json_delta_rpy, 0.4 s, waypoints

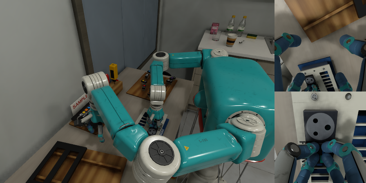R 343 49 80, 1 -1 -100, 56 -83 1, 10, tips 0 -11 123, 12 0 123, 0 12 123, -11 0 123. L 517 275 246, 0 0 -100, 96 26 0, 76, tips 0 45 123, 44 0 123, 0 -45 123, -44 0 123. Base. Camera 291 684 757, 18 -79 -59, -98 -22 0

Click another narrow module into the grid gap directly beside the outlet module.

{"right": {"position": {"x": -0.7, "y": -0.2, "z": -22.8}, "rotation": {"roll": -0.1, "pitch": 0.0, "yaw": 0.2}, "thumb": {"thumb_x": 0.0, "thumb_y": -0.3, "thumb_z": 0.2}, "index": {"index_x": 0.0, "index_y": 0.0, "index_z": 0.1}, "middle": {"middle_x": 0.0, "middle_y": 0.1, "middle_z": 0.2}, "ring": {"ring_x": 0.1, "ring_y": 0.0, "ring_z": 0.1}}, "left": {"position": {"x": -0.1, "y": 0.3, "z": -0.3}, "rotation": {"roll": 0.1, "pitch": -0.2, "yaw": 0.4}, "grip": 0.61, "thumb": {"thumb_x": 0.0, "thumb_y": -0.7, "thumb_z": -0.2}, "index": {"index_x": 0.1, "index_y": 0.0, "index_z": 0.2}, "middle": {"middle_x": 0.0, "middle_y": -0.1, "middle_z": 0.2}, "ring": {"ring_x": -0.5, "ring_y": 0.0, "ring_z": 0.1}}, "base": {"forward": 0.2, "left": 0.0, "turn_left": 0.0}}
